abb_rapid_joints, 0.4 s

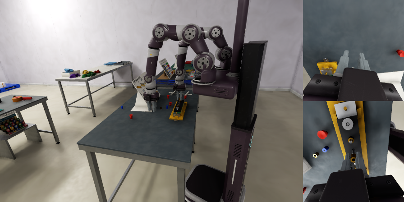R joints -28 27 47 97 0 9 98, 338 -43 103, 0 0 -100, -94 -35 0, 15. L joints 15 26 45 96 1 13 79, 376 275 122, 0 0 -100, 100 9 0, 27. Torso joints 866. Base. Camera -249 1032 569, 59 -72 -36, -79 -61 -7
T_ROB_R: MoveAbsJ [-27.8,27.4,47.1,96.6,-0.3,8.5,97.7], vmax, fine, tool0;
T_ROB_R: g_MoveTo 14.7;
T_ROB_L: MoveAbsJ [15.4,25.7,44.9,96.4,0.9,12.8,79.1], vmax, fine, tool0;
T_ROB_L: g_MoveTo 26.9;
Set_torso [866.2];
Set_base [0.0,0.0,0.0];

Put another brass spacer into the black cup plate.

T_ROB_R: MoveAbsJ [-27.7,28.3,47.3,96.0,-0.3,8.1,97.6], vmax, fine, tool0;
T_ROB_R: g_MoveTo 0.4;
